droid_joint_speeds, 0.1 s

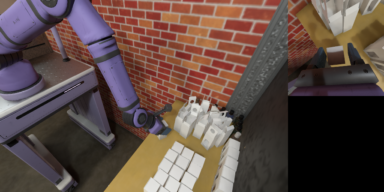R joints -20 61 -7 98 114 38 32, 892 205 80, 35 62 -70, 87 -49 0, 62. Camera 1056 -162 601, -45 61 -65, 81 58 -2

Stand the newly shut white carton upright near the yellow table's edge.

[0.00, -0.03, 0.00, 0.03, 0.00, 0.01, -0.01, 0.34]
